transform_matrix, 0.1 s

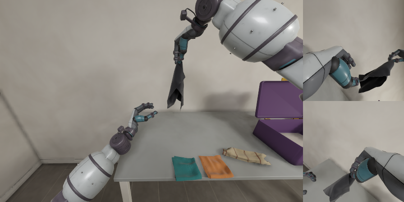R 865 -148 1348, 17 5 -98, 95 24 18, 0, tips 21 54 151, 30 66 154, 6 64 153. L 815 -4 1079, 30 -92 26, -91 -36 -22, 44, tips 21 -26 153, 30 -90 155, 6 -90 155. Base. Head 0 24. Camera 239 0 1392, 91 0 -41, 0 -100 0
right matrix: -0.243 0.954 0.173 0.865 0.970 0.237 0.054 -0.148 0.011 0.181 -0.983 1.348; gripper: 0.000; thumb: 0.021 0.054 0.151; index: 0.030 0.066 0.154; middle: 0.006 0.064 0.153
left matrix: -0.293 -0.909 0.296 0.815 0.176 -0.356 -0.918 -0.004 0.940 -0.217 0.265 1.079; gripper: 0.044; thumb: 0.021 -0.026 0.153; index: 0.030 -0.090 0.155; middle: 0.006 -0.090 0.155
base: 0.000 0.000 0.000
head: 0.000 0.420

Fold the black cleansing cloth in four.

right matrix: -0.244 0.954 0.174 0.865 0.970 0.238 0.054 -0.148 0.010 0.182 -0.983 1.348; thumb: 0.024 0.073 0.143; index: 0.029 0.052 0.148; middle: 0.007 0.058 0.150
left matrix: -0.294 -0.909 0.296 0.815 0.177 -0.356 -0.918 -0.004 0.939 -0.217 0.265 1.079; thumb: 0.021 -0.026 0.154
